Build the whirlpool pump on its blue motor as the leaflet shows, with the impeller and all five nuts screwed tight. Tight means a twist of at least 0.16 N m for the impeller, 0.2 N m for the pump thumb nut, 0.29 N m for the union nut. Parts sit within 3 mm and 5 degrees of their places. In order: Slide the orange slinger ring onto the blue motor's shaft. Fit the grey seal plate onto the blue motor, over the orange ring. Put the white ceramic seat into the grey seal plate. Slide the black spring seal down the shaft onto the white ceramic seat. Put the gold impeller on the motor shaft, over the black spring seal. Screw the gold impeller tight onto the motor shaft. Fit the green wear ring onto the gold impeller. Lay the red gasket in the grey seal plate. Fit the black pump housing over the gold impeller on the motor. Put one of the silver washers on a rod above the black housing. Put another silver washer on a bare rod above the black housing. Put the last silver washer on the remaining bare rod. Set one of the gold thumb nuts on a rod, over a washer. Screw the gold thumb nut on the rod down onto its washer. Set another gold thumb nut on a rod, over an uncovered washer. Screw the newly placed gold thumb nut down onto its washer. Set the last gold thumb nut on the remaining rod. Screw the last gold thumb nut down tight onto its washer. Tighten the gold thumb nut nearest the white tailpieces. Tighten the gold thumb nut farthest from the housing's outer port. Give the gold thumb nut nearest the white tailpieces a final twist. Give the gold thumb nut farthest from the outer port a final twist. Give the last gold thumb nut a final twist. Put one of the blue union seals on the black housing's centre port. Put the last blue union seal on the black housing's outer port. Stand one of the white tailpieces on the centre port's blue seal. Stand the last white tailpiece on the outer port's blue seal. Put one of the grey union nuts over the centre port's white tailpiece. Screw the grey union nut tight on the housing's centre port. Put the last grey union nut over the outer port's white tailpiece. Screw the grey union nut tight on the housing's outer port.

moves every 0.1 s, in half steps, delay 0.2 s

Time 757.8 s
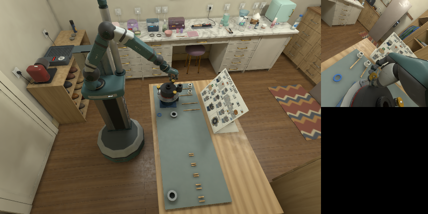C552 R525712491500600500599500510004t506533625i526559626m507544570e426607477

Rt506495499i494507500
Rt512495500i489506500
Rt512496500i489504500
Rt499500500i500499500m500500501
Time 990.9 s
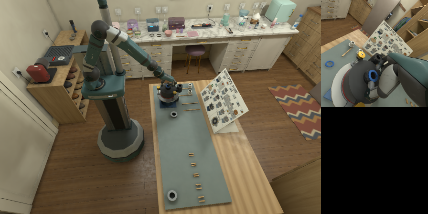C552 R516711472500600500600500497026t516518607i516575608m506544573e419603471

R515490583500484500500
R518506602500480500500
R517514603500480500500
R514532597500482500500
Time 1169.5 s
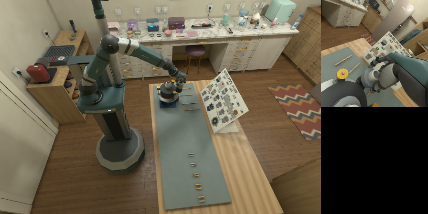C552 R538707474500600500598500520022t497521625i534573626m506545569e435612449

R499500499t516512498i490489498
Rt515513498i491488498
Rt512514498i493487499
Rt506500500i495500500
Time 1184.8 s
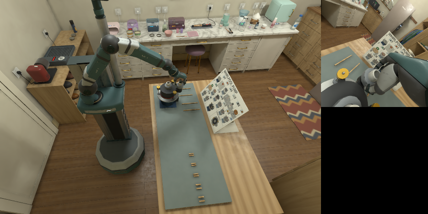C552 R538707474500600500598500520031t515515624i515579625m506544564e435612450

hold
Rt501507499i501493499m500500501
Rt500496500i500504500m500500503
Rt498495500i502505500
Rt491497500i509503500m500500503
Rt483502500i516498500
Rt479507500i519493500m500499502
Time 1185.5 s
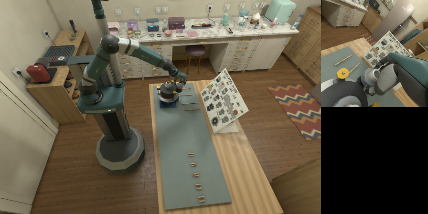C552 R538707474500600500598500520037t514512624i516582625m506544566e435612449

Rt485509500i514491500
Rt496512500i504490499m500500502
Rt506515500i496486498
Rt510516500i492485498
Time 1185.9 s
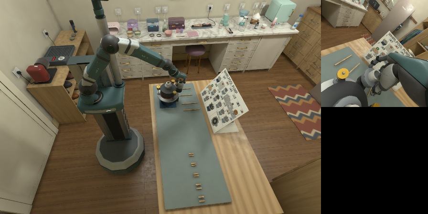C552 R538707474500600500598500520027t493518624i537575625m506543568e435612450

Rt512511501i493488498m500500501
Rt512510500i492489498
Rt513509500i491490498
Rt515510499i490490497
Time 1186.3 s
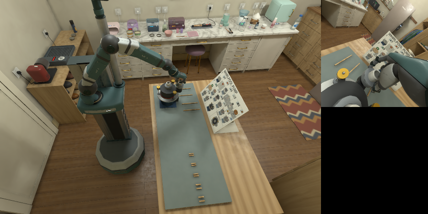C552 R538707474500600500598500520021t496522625i535571625m506544569e435612450

Rt516511498i489490497
Rt516512498i489489497
Rt516513497i490488497
Rt514515497i492486498
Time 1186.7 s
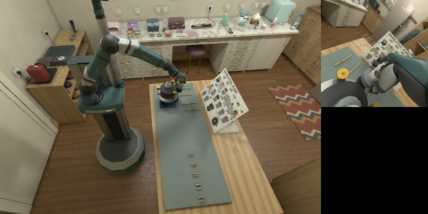C552 R538708474500600500598500520028t504518625i526576625m506544569e435612450

Rt512516497
Rt505499499i496501500
Rt502496500i498504500m500500501
Rt500495500i499505500
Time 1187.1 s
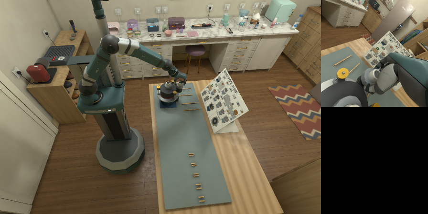C552 R538708474500600500598500520031t517516625i514578625m506544569e435612450

Rt494497500i506503500
Rt485501500i515499500
Rt478506500i521494500
Rt480508499i519492500
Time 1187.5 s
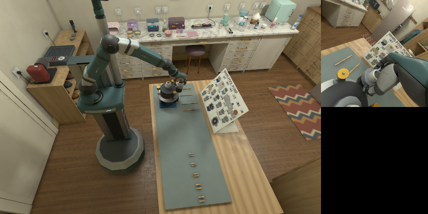C552 R538707474500600500598500520037t514511624i517583625m506544570e435612450

Rt490510500i509491500
Rt502514500i499488499
Rt509517500i493485497
Rt512512501i493488498
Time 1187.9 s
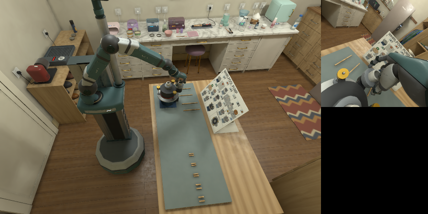C552 R538707474500600500598500520027t493518624i537575625m506544570e435612450

Ri493489498
Rt513509500i492489498
Rt514510499i490490497
Rt515510498i489490497
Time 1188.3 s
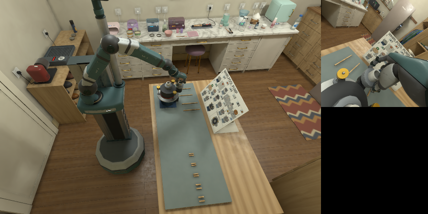C552 R538707474500600500598500520021t497522625i534572625m506544570e435612450

Rt516511498i489489497
Rt516513497i489488497
Rt515514497i491487498
Rt513516497i493486498
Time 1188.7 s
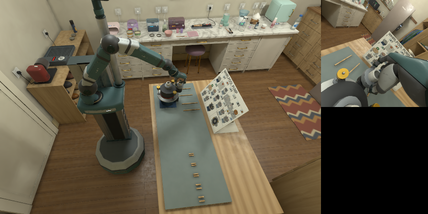C552 R538708474500600500598500520029t506517625i524577625m506544570e435612450

Rt506500499i495501500
Rt503497500i497503500
Rt502495500i499504500
Rt497497500i502503500
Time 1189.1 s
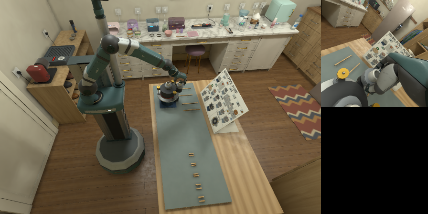C552 R538708474500600500598500520032t517515624i514579625m506544570e435612450

Rt489499500i511501500
Rt480504500i519497500
Rt478508500i521493500
Rt486509500i514491500
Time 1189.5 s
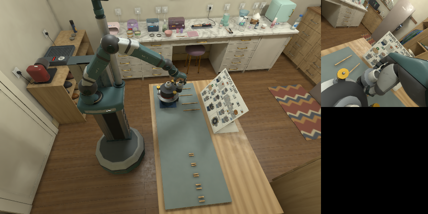C552 R538707474500600500598500520037t511511624i520582625m506544570e435612450

Rt497512500i503489499
Rt507516500i495485498
Rt509516499i492485497
Rt512511501i493488498
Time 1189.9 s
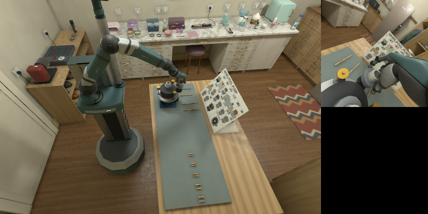C552 R538707474500600500598500520024t493520624i537573625m506544570e435612450

Rt513510500i492489498
Rt514509500i491490498
Rt515510499i489490498
Rt515511498i488490497
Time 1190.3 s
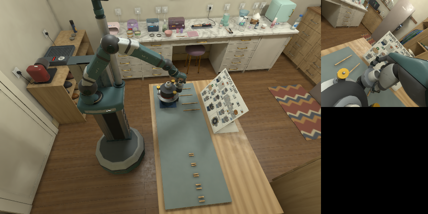C552 R538707474500600500598500520022t497521625i534572625m506544570e435612450

Rt516512497i488489497
Rt516514497i489488497
Rt516515498i491487498
Rt516516498
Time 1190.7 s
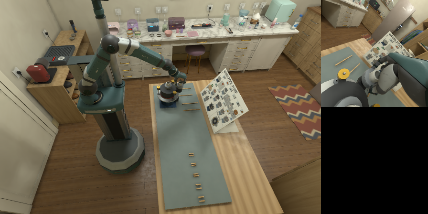C552 R538708475500600500598500520029t505517624i522576625m506544570e435612450

Rt511498500i495502500
Rt510496500i497505500
Rt502495500
Rt493497500i507503500
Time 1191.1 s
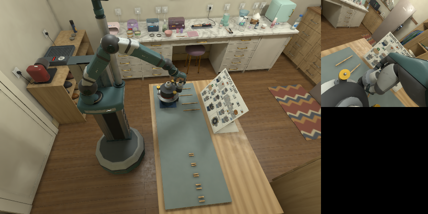C552 R538707475500600500598500521032t516515624i514579626m506544570e435612450

Rt483501500i516498500
Rt477506500i521494500
Rt482509500i517491500
Rt492511500i507490499
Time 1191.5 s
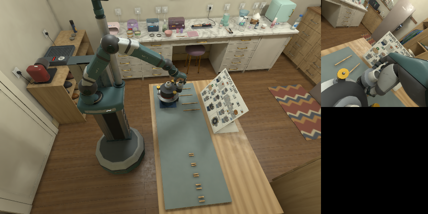C552 R538707474500600500598500520037t510511624i521582626m506544570e435612450

Rt504515500i498487498
Rt509517500i493485497
Rt512511501i493488498
Rt512510500i492489498
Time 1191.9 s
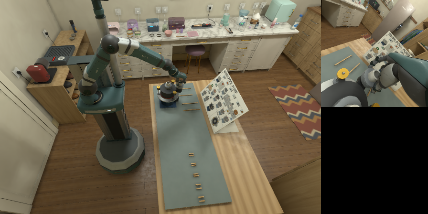C552 R538707474500600500598500520021t494522625i536572625m506544570e435612450

Rt513509500i491489498
Rt515509499i490490497
Rt517509499i489490497
Rt519510498i488490497
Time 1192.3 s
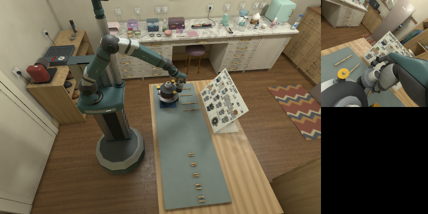C552 R538708474500600500598500520021t496522624i532572625m506544570e435612450

Rt521511499i489489498
Rt520513499i489488498
Rt517515498
Rt509499500i492503500
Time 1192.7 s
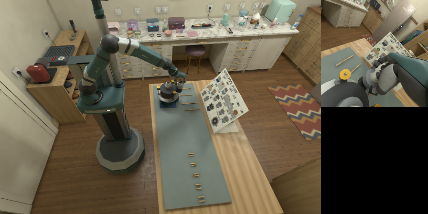C552 R538707476500600499598501521029t506516624i522576625m506544570e435612450

Rt505496500i496505500
R501500489t503495500i497505500
R500500494t496496500i503503500
Rt486499500i512500500
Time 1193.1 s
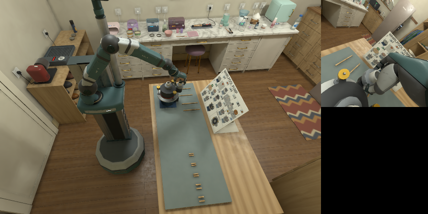C552 R538707474500600500598501520034t518514624i513581626m506544570e435612450

Rt478504500i520495500
Rt479508499i521492499
Rt488510499i512491499
Rt500513500i501488499
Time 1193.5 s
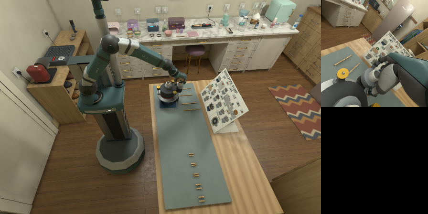C552 R538707474500600500598500520034t501513625i529580626m506544570e435612449

Rt508516500i494485498
Rt509515500i492486498
Rt511510501i492489498
Rt512510500i491489498
Rt514509499i491490497
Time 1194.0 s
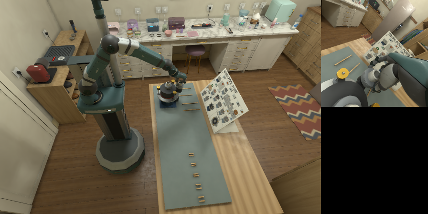C552 R538707474500600500598500520020t495523624i535571625m506544570e435612449

Rt516509499i489490497
Rt518510499i488490497
Rt520511499i488490498
Rt521512499i489488498
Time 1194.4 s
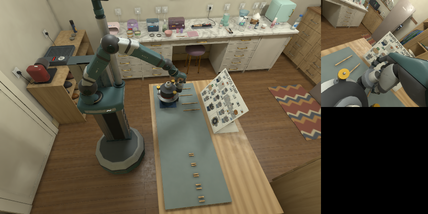C552 R538707475500600500598500520023t497521623i530573625m506544570e435612450

Rt520514498i491487498
hold
Rt505509498i497491498
Rt504500500i497500500
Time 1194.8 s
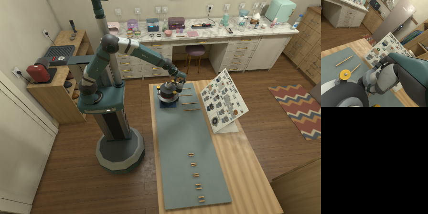C552 R538707476500600499598501521029t513517624i517577626m506544570e435612450

Rt503495500i497505500
hold
Rt501496500i500503500
Rt499498500
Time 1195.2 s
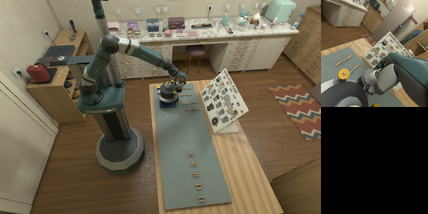C552 R538707475500600500598501520033t516514624i514580626m506544570e435612450

Rt498499500i502501500
Rt500501500i500499500
Rt499500500i501500500m500500502
Rm500500504
Rt499499500
hold
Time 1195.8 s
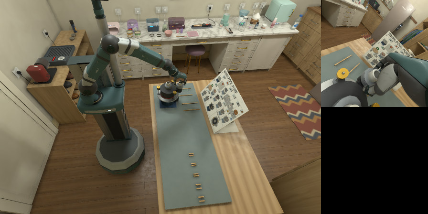C552 R538707474500600500598500520037t516511624i514583626m506544571e435612449

Rm500500501
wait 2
R500476500t499487500i500512499
R497448500t499480500i500520499
R493424498
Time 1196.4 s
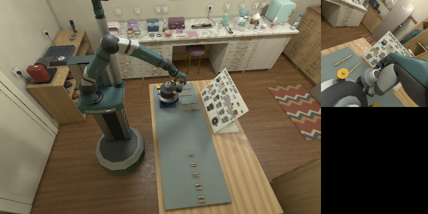C552 R538707474500600500598500520038t516511624i515583626m506544574e435612450

R485412498t500491499
R459418491
R433430485500500500500
R419436481
